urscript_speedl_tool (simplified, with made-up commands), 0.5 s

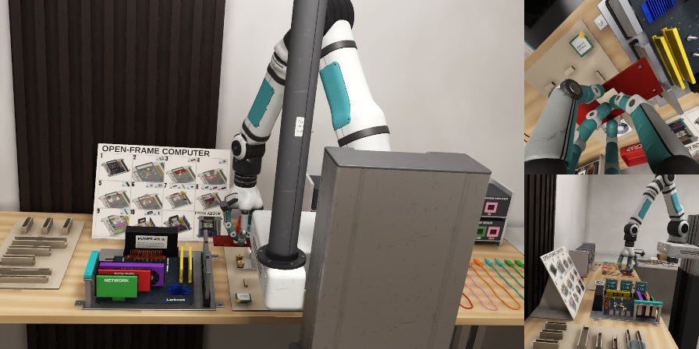R 1 661 1374, -1 100 0, -13 0 99, 52, tips 0 -29 148, 8 -3 147, 21 30 148, -21 30 148, -8 -2 147. Base. Camera 805, 3 33 94, 100 -9 0

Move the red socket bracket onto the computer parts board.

speedl(in_tool([-0.123, -0.027, 0.121, 0.01, 0.00, -0.01]), a=5)
rq_move(195)
set_thumb([0.000, 0.000, 0.000])
set_index([0.000, 0.000, 0.000])
set_middle([0.000, 0.000, 0.000])
set_ring([0.000, 0.000, 0.000])
set_little([0.000, 0.000, 0.000])
set_base([0.000, 0.000, 0.000])
